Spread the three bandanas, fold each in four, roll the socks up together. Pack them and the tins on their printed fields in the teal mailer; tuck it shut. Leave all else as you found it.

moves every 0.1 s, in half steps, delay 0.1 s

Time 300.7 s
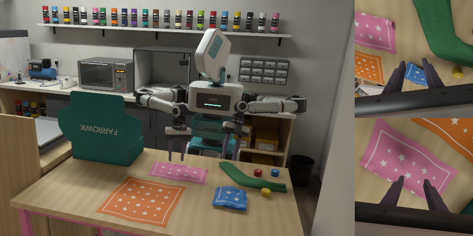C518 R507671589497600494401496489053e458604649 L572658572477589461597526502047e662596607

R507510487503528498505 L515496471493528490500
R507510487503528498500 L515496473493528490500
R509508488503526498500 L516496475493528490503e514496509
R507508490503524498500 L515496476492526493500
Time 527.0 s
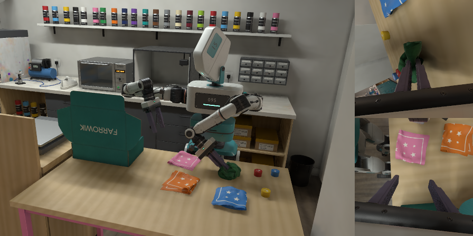C518 R482644628531594485457500410080e429606701 L574679584570559461449581529011e585594597

L499500498
hold
L500500500
hold
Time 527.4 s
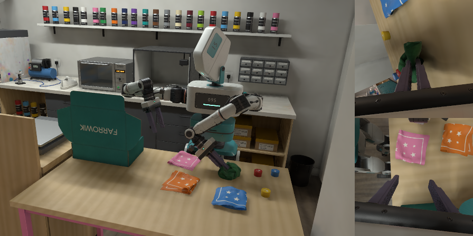C518 R482644628531594485457500410080e429606701 L574680584571559461449581529011e584594597

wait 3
L498500501499500498512
L497498502499502498500
L497496502
L500496500
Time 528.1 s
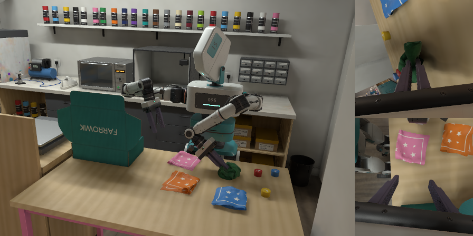C518 R482644628531594485457500410080e429606701 L573679584570559460449581529011e584594597

hold
L500498500
L497498502
L491498504501500502500
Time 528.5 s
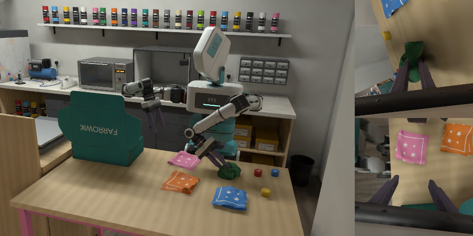C518 R482644628531594485457500410080e429606701 L573679584571558460450581529023e584594597

L486498508502500503500
L482496509502500503500
L479494511504500505500
L477492513503500508500
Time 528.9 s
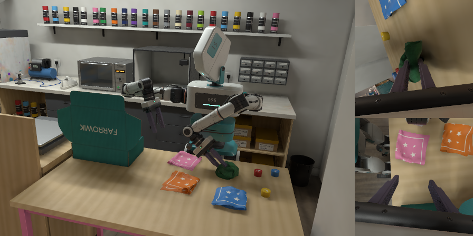C518 R482644628531594485457500410080e429606701 L570678586569560461448580530023e583594598

L481490512504500509500
L484486509508500514503
L489482506512500519500
L494476502514500525505
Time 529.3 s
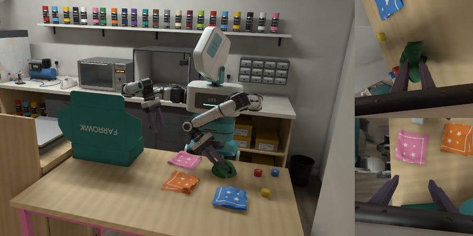C518 R482644628531594485457500410080e429606701 L566675588563568464441573534023e585591597

L498474501516498528500
L502474499516498528500
L506478498517500529500
L511482494517500529506
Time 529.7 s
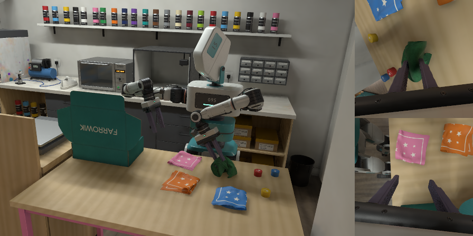C518 R482644628531594485457500410080e429606701 L566670588547584473427554542029e599584593

L517488489517500529500
L520494487516500528503
L525498486516500528500
L527502487517500529503
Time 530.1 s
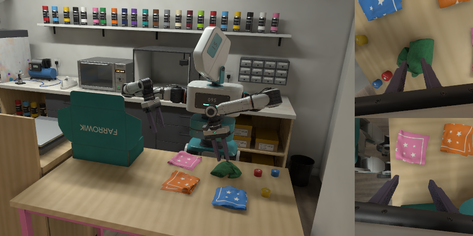C518 R482644628531594485457500410080e429606701 L570667586527595485418531547038e621583590

L526502485517500529500
L526500485516498528503
L525500486514498525500
L521500489513500523500
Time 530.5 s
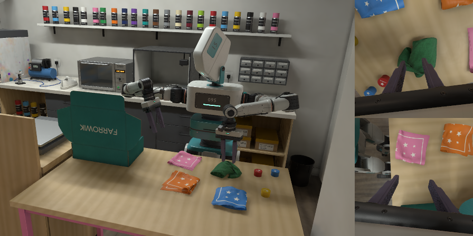C518 R482644628531594485457500410080e429606701 L576668583505600498413505549044e644588591

L516500491511500517500
L511500494506500511500
hold
L502500499501500502500
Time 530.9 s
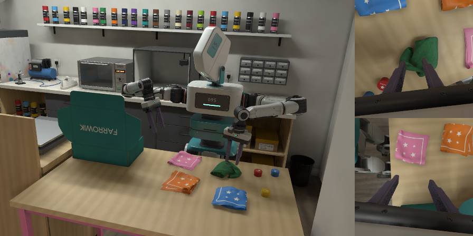C518 R482644628531594485457500410080e429606701 L579668581493600504413492549044e656593595

hold
hold
R512510496501500502500
R525524493504500505500
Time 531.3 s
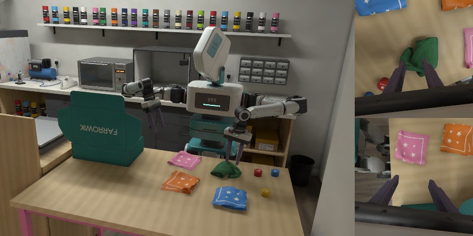C518 R482644628531594485457500410080e429606701 L579668581493600504413491549044e657593595

R541538488504500509500 L500500500
R553548484505500514500e502494433
R558554483507500515500
R559554482507500515500
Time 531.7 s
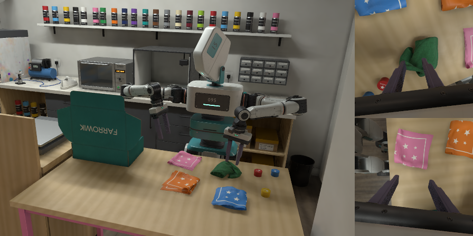C518 R492653625523597489457500410080e429605690 L579668581493600504413492549044e656593595

R559554485507500512500
R559554485507500512500
R558554483505500514500
R557554482505500514500
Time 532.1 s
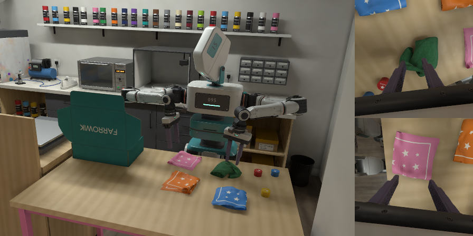C518 R506666621512599495457501410080e433606669 L579667581493600504413492549044e656593595

R547550486506500511500
R536546490504500509500
R524540492502500509500e533506454
R518536494503500508500
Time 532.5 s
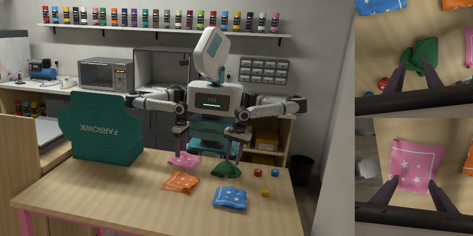C518 R515677618504600499457501410080e443609651 L579668581493600504413492549044e656593595

R512530496
R506528498500500503500
R502522499
R500518500500500500500
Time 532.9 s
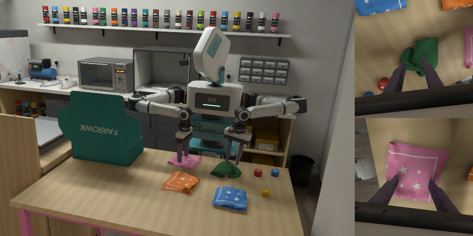C518 R517683618500600500457500410080e447611645 L579667581493600504413492549044e656593595

R500514500
R500510500
hold
hold
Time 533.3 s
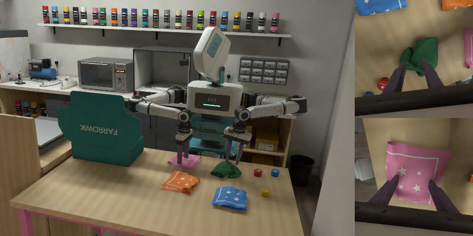C518 R517685617500600500457500410080e448613645 L579667581493600504413492549044e656593595

hold
R500506500
R500508500
R500510500
hold
R500510500502500499493
R500512500
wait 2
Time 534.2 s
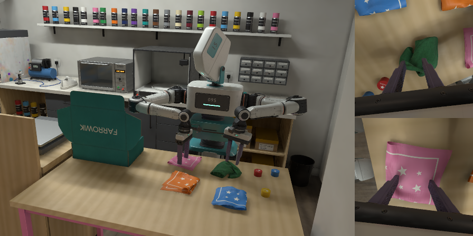C518 R517686617500600499457499410080e448613645 L579667581493600504413492549044e656593595

R500510500
R500510503
R500512503502500499492
hold
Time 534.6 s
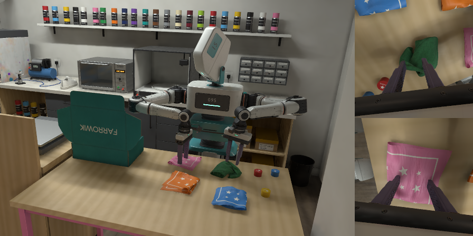C518 R517686617500600499456499410066e448613645 L579668581493600504413492549044e656593595

hold
hold
R500512503503500500493
hold
hold
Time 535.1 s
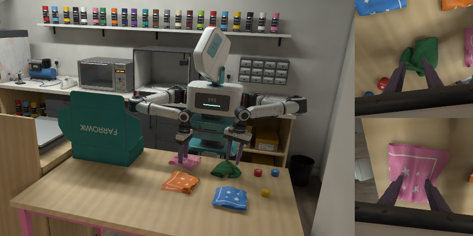C518 R517686617499600499457499410060e448613645 L579667581493600504413492549044e656593595

hold
R500512503503500498492
hold
hold
hold
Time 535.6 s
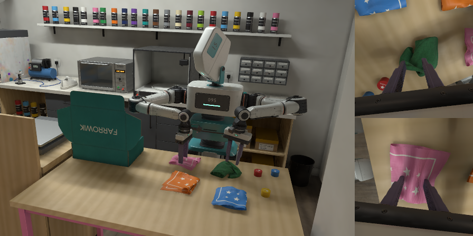C518 R517686617500600499456499410052e448613645 L579667581493600504413492549044e656593595

R499512506503500500493
hold
R499512506
hold
R499512506504500499493
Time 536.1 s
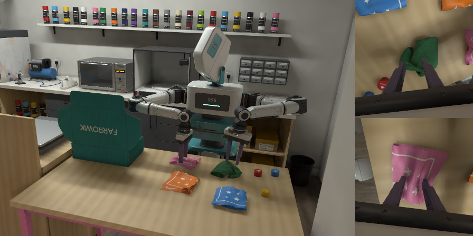C518 R517686617500600499456499410045e448613645 L579667581493600504413492549044e656593595

hold
hold
R499514506
R499514506502500499492
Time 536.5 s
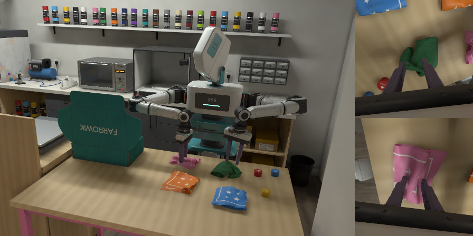C518 R517686617500600499456499410039e448613645 L579667581493600504413492549044e656593595

hold
R499512506
hold
R498514504504500499492
hold
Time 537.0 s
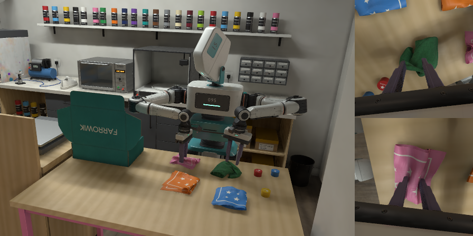C518 R517686617500600499456499410032e447613645 L579668581493600504413492549044e656593595

R499512506
hold
R499514506503498500492
hold
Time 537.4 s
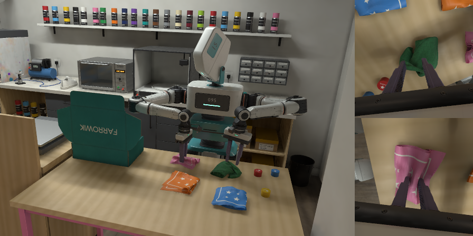C518 R517685617500600499456499410018e448613645 L579667581493600504413492549044e656593595

R498512504503500500500
hold
R498514504503500500491
R498514504503500500491
R498512504502500499494
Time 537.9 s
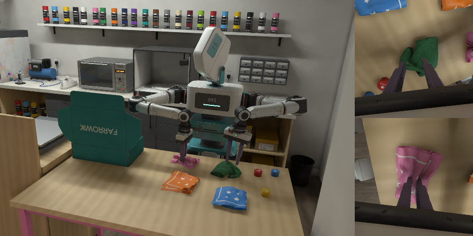C518 R518685617500600500457500410012e448613645 L579667581493600504413492549044e656593595

R498512504502500499494
R498514504501500502494
hold
hold
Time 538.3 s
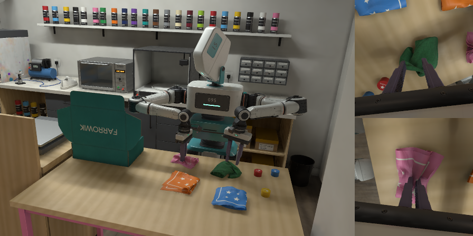C518 R518685617500600499457500410008e448613645 L579667581493600504413492549044e656593595

hold
R497512502
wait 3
R498508504
R497502502
R497494502
R497484502
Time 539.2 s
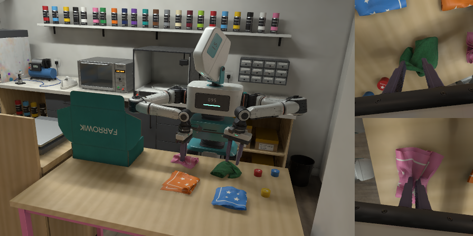C518 R517685617500600500457500410008e448613645 L579668581493600504413492549044e656593595

R497474502502500499500
R496470501
R494466499
R494462499
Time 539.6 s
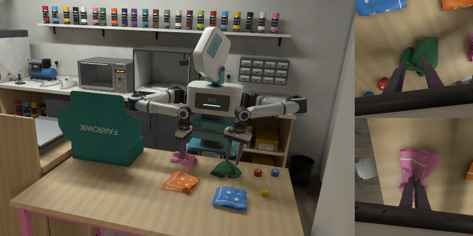C518 R517680618501600501457501410006e447610646 L579667581493600504413492549044e656593595

R494460499
R493464500
R494472499
R496482501
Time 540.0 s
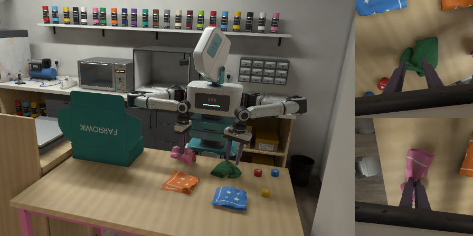C518 R515672618501600500457501410006e446606647 L579667581493600504413492549044e656593595

R497490500
hold
hold
hold
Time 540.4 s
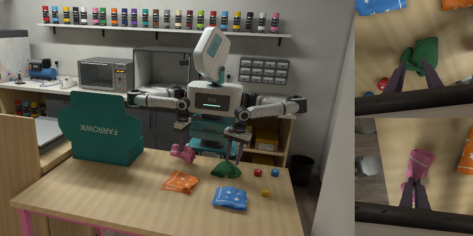C518 R515669618500600501457501410006e446605648 L579667581493600504413492549044e656593595

hold
hold
hold
hold
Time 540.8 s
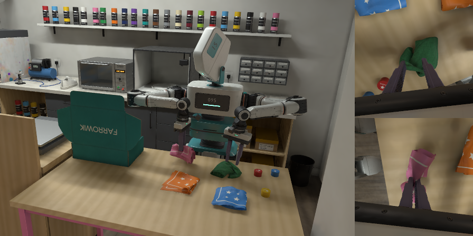C518 R515669618500600501457501410006e446605647 L579668581493600504413492549044e656593595

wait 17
R493490500
R484476502499498498500
R474462502498498494500
R464452502497498492500
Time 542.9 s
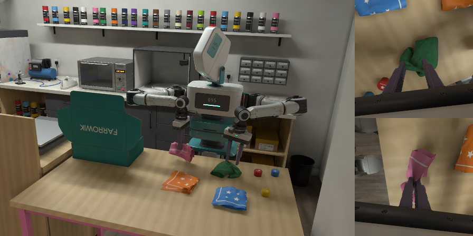C518 R512666618502600500458501409006e444604649 L579668581493600504413491549044e656593595

R454444502497496492500
R448440505498496491500
R440444503498496491500e467484568
R431452505497496490500
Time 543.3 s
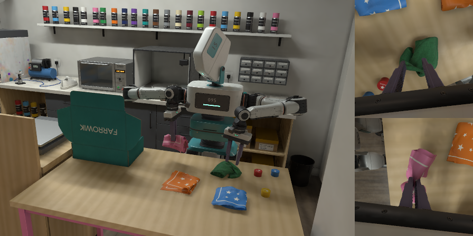C518 R502653619509600498460501408006e437602661 L579668581493600504413491549044e656593595

R422462507497496490500
R412470507497494490500
R408476508496494491500
R408478508496496491500
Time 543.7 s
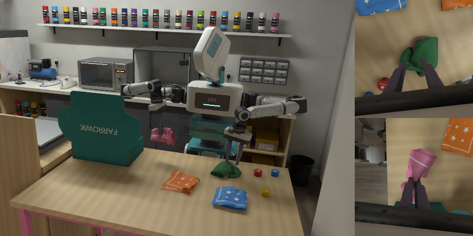C518 R484645620517598495464502407006e431602679 L579668581493600504413491549044e657593595

R406482509497496490500
R402488510498494491500
R403494511497494492500
R406498512495494494500
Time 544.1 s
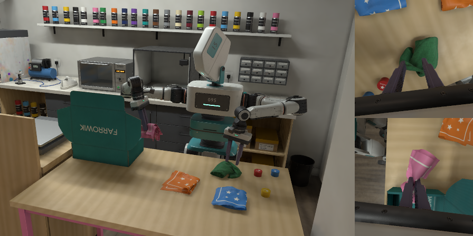C518 R462641622525597494467502405006e429604693 L579668581493600504413491549044e657593595

R404500513495496494500
R403502514497496492500
R405506515497496492500
R411510515496496495500
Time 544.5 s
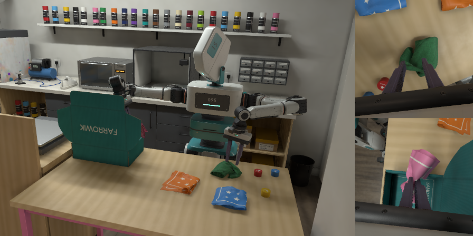C518 R441641625532594491471501404006e429606700 L579668581493600504413491549044e657593595

R421518512498496497500
R434528510498496497500
R450540508
R462548506
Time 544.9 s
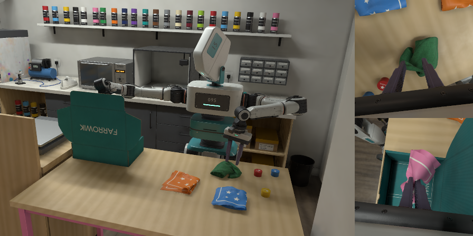C518 R425646628536593490473500404006e429607701 L579668581493600504413491549044e656593595

R474550505
R482550503
R490550500
R496550501
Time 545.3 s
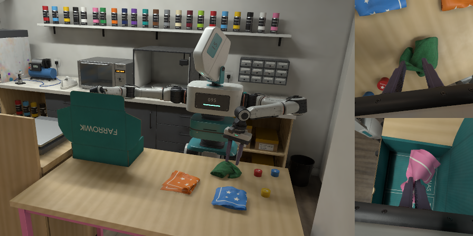C518 R420658629536593490474500404006e429609702 L579668581493600504413492549044e656593595

R500548500
R500544500
R502540499
R502538499e498498504
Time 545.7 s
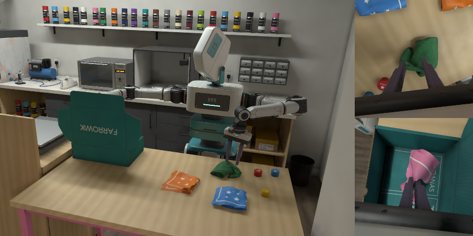C518 R419668629536593490473500404006e429610703 L579668581493600504413492549044e656593595

R500528500
R500518500
hold
R500502500
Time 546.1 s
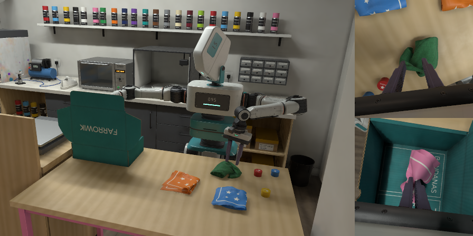C518 R419674629536593490473500404006e429610703 L579668581493600504413492549044e656592595

R500500500
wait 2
R500504497501500502500
R500508497501500504500
R501512494500500507500
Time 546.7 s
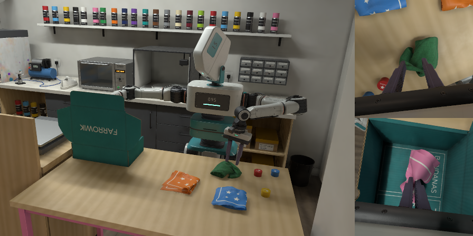C518 R419674629535593491473500404006e429610703 L579668581493600504413492549044e656592595

R501514494503500510500
R501516492504500512500
R501516489504500512500
R500516487503500510500
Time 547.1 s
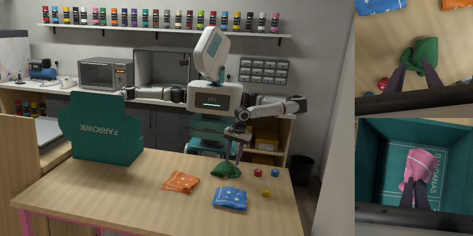C518 R420677627527596493473500404006e429610703 L579668581493600504413492549044e656592595

R500514487502500509500
R500510490500500507500
R501506492501500504500
hold
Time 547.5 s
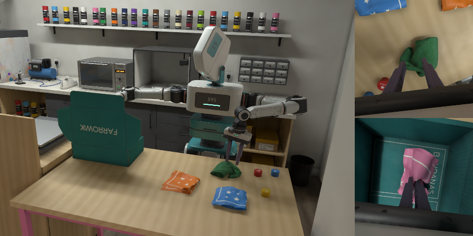C518 R420680625521598494473500404006e429611701 L579668581493600504413492549044e656592595

hold
hold
R501502504500500503500
R503504508502500506500
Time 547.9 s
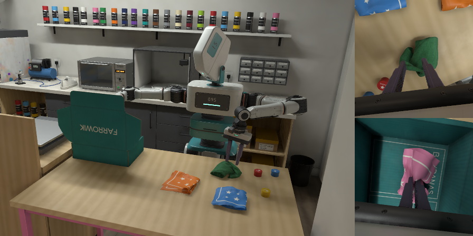C518 R420680625520598494473500404006e429611700 L579668581493600504413492549044e656592595

R504506512502500509500
R505508516503500510500
R507510520504500512500
R510510520505500514500
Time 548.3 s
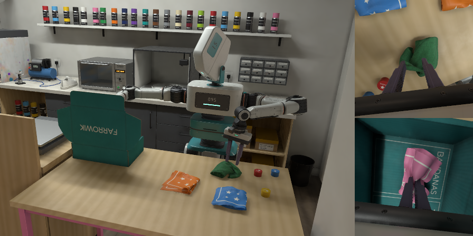C518 R421681627513599496473499404006e429611703 L579668581493600504413492549044e656592595

R509512521507500515500
R507514520505500514500
R507514515503500510500
R503512510503500508500
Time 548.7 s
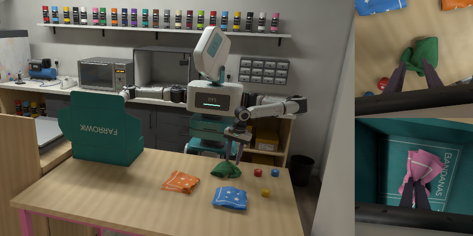C518 R423683631502600498473499404006e429610706 L579668581493600504413491549044e656592595

R500508507
hold
hold
R501508504503500500510
R500506503
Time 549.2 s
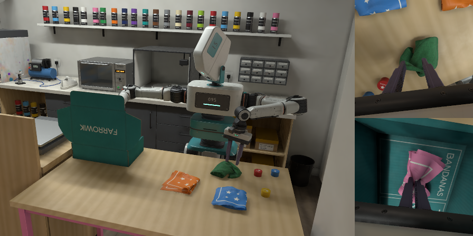C518 R423683631500600499473499404006e429610707 L579668581493600504413491549044e656592595

R500504503502500499522
hold
R498504501502500499534
hold
